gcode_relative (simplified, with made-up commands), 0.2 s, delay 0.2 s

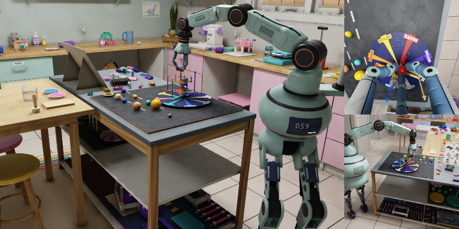R -463 -554 937, 1 -9 -100, -7 99 -10, 16, tips 0 -15 146, 15 9 146, -14 8 146. Base. Camera 1434 -592 1331, -94 0 -34, -1 100 2

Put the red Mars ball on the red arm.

G91 G1 X0.1 Y0.1 Z-2.7 A0.0 B0.0 C0.0 S1.3
